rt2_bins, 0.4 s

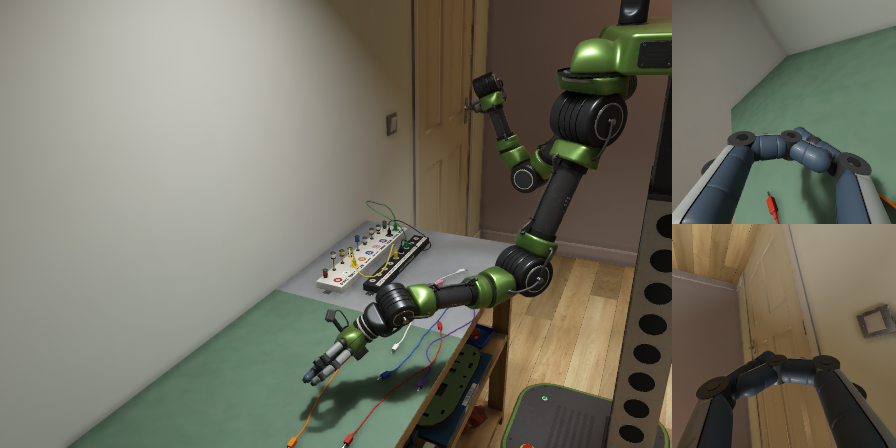R 538 -506 1214, 57 -63 -53, 78 62 9, 0, tips 0 -17 145, 12 -21 97, -12 20 147. L 491 792 912, 32 91 -27, 64 -41 -65, 0, tips 0 17 145, 12 21 97, -12 -20 147. Base. Camera -52 1500 1624, 50 -78 -39, -85 -52 -7

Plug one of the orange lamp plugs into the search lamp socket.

0 128 128 128 128 128 128 255 128 128 128 128 128 128 128 128 128 127 145 99 93 107 171 255 128 128 128 128 128 128 128 128 128 128 128 128
